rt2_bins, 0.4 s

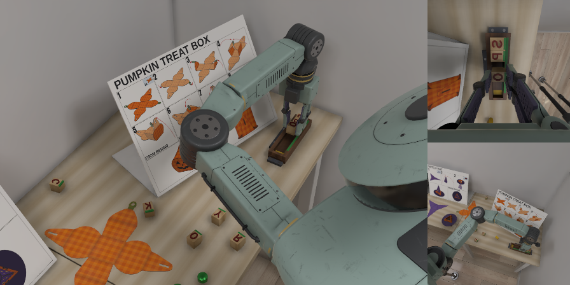R 669 -326 62, 0 0 -100, -92 -39 0, 27. Base. Camera -75 479 1021, 58 -43 -69, -59 -80 0

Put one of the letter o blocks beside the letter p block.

0 129 128 123 127 129 127 209 128 128 128
